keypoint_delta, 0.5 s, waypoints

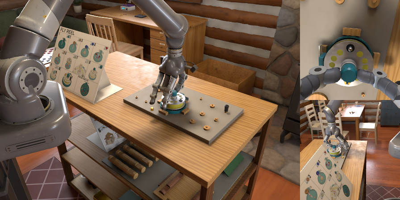R 86 540 951, 0 100 0, -65 0 -76, 24, tips 0 -27 158, 30 101 173, 0 21 160, -30 101 173. Base. Camera 629, -1 51 86, 100 2 0

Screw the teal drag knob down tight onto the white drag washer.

R499500501501500473501500527t500502499i500500500m500495498r500500500 B500500500
